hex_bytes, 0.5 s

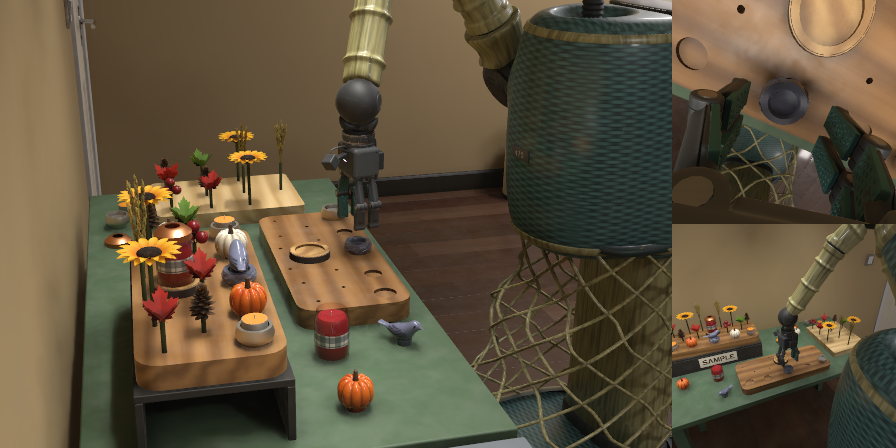R 42 628 1708, 0 100 0, -40 0 92, 68. Camera 746, 0 35 94, 100 0 0

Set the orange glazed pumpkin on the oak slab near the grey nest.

7CC3E27F87FE805628653
